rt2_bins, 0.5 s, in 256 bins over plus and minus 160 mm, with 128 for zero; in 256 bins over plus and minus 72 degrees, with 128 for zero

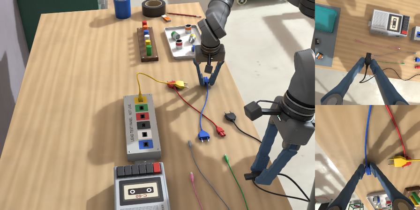R 333 -405 22, -4 -26 -96, 99 -17 0, 18. L 430 275 236, 29 -3 -96, -11 -99 0, 18. Camera 751 861 883, -15 -80 -59, -98 21 -4

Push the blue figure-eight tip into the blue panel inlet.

0 165 182 166 162 121 94 236 128 128 128 128 128 128 255
